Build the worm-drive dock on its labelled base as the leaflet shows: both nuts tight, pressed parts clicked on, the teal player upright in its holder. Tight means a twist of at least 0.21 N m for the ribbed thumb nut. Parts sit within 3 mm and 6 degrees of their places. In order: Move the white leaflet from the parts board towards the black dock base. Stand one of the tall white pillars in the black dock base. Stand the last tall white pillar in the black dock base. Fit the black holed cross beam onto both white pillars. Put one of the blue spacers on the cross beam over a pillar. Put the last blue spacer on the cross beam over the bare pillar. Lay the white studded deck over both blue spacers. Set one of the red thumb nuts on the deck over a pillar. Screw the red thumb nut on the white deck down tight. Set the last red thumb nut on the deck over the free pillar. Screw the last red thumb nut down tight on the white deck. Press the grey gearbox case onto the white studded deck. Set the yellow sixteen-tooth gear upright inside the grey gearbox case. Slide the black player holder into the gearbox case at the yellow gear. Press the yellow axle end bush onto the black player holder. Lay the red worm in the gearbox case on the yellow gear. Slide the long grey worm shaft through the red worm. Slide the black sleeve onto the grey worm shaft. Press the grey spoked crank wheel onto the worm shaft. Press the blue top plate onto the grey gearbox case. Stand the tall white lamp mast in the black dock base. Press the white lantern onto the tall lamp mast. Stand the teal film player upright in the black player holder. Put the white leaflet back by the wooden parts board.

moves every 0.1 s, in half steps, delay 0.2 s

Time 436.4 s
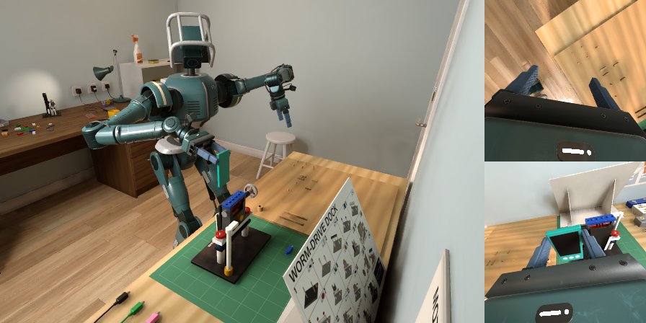C525 R485596464581528448448493415059e368594506 L555605589533594508523500403099e560558656

R510498389492502503500
R513498408
R514500430496502500500
R519506456
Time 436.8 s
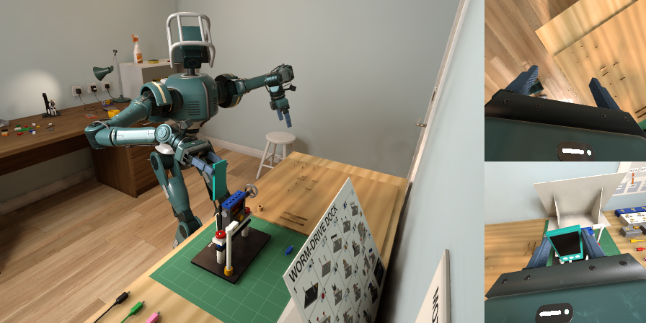C525 R486596443580528447448487415059e373594503 L555605589533594508523500403099e560558656

R520510478497500501500
R514514493
R504518500500500500500
R504514506
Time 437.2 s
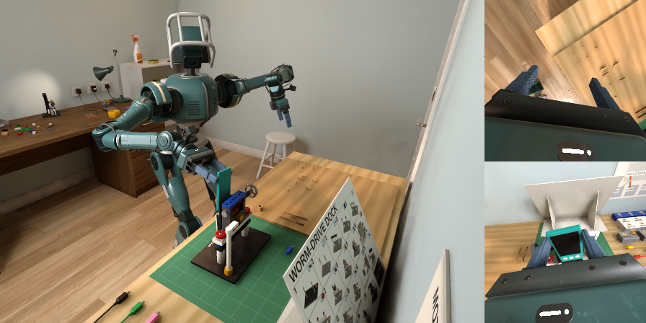C525 R490598435580527446448485416059e381595501 L556605589533594508523500403099e560558656

R507504509
R503500503506500496500e498492499
R496502494512498492500
R492504488515498491500
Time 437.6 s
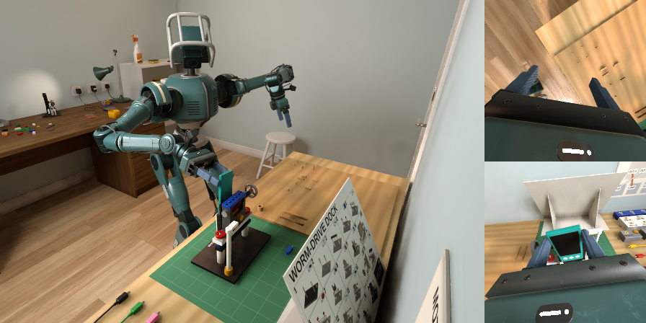C525 R491600436580527446448486416059e381596501 L555605589533594508523500403099e560558656

R492506488515500491500
R494506489511500494500
R493508491506500496500
R496504494503500497500
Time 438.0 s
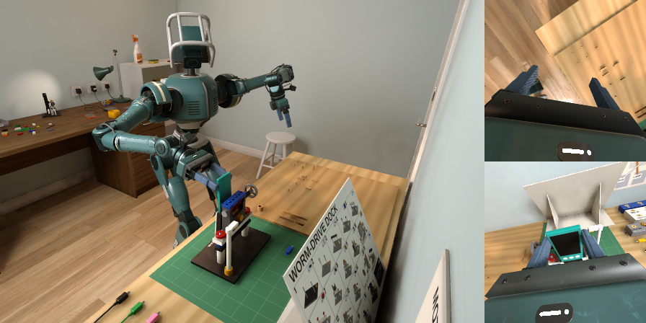C525 R490601433582528450448500414059e381595501 L555605589533594508523500403099e560558656

hold
hold
hold
R499512502500500500508
R499524502
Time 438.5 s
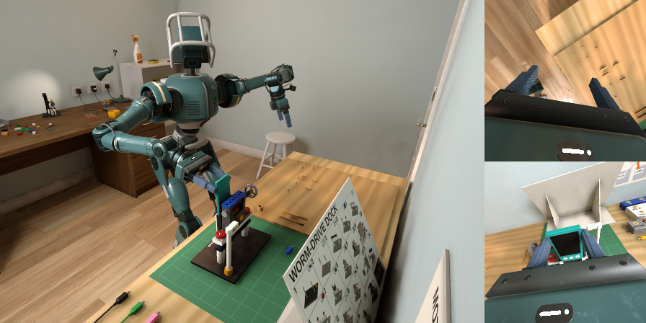C525 R489602432583528451448502414059e381595501 L556605589533594508523500403099e560558656

R500536500
R501546498
R503550499
R503548499
